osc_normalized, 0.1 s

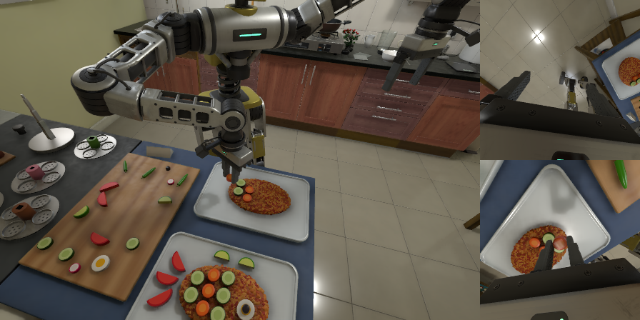R 379 -177 884, 0 0 -100, -94 -34 0, 26. L 439 322 1122, 0 0 -100, 0 -100 0, 110. Base. Camera 776 -356 1357, -65 34 -68, 42 90 5

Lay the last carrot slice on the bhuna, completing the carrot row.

[0.018, 0.119, -0.024, 0.011, -0.006, -0.023, 0.58, 0.000, 0.000, 0.000, 0.000, 0.000, 0.000, -1.00, 0.000, 0.000, 0.000]
